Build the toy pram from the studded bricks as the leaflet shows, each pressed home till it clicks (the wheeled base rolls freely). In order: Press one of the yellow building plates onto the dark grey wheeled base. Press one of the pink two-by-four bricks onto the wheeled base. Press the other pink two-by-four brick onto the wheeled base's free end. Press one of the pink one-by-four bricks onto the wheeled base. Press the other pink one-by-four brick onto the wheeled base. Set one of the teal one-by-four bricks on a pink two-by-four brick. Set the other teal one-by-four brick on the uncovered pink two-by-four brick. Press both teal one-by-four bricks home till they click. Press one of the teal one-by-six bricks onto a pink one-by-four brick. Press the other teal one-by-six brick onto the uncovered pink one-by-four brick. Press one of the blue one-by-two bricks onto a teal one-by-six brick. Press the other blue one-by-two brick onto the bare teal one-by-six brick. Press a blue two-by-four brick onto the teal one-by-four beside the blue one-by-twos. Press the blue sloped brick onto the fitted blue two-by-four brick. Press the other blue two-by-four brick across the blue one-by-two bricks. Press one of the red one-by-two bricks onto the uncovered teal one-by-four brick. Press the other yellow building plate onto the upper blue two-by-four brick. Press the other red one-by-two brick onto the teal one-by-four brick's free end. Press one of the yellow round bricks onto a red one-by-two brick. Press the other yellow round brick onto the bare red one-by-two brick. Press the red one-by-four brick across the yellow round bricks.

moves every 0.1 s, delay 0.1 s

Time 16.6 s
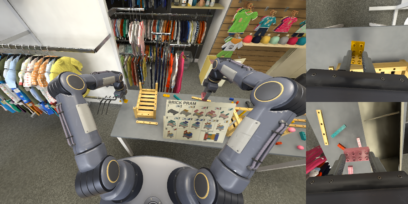C551 R589634371500600500476500403057e586554295 L441665386500600500524500597025e422567321

B503484500
B504477500
B505471500
B506465501
B507460501
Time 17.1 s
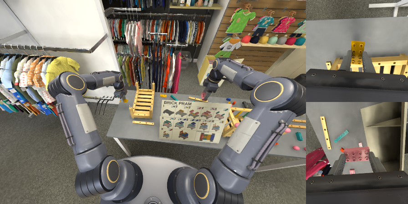C551 R589634371500600500476500403057e586554295 L441665386500600500524500597025e422567321

B509454500
B510448500
B511443500
B511440501
B512435500
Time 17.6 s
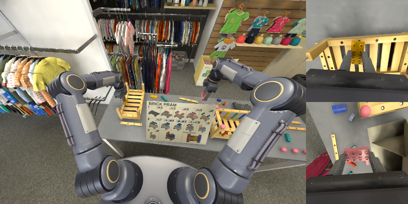C551 R589634371500600500476500403057e589554296 L441665386500600500524500597025e425567321

B512432501
B513430500
B513428501
B514427501
B514425501
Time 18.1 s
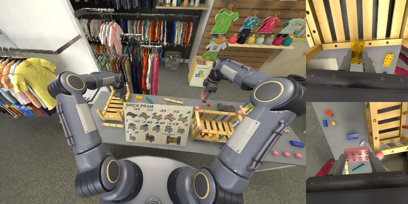C551 R589634371500600500476500403057e590554296 L441665387500600500524500597025e425567321

B514424500
B514424500
B514426500
B514427501
B513430501
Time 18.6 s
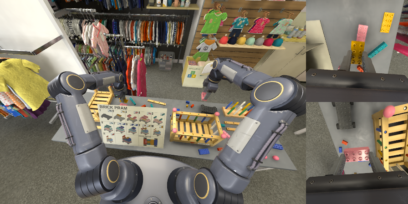C551 R589634371500600500476500403057e586554295 L441665386500600500524500597025e422567321

B512433501
B512437500
B511441500
R498499499 B510443500
B509448501
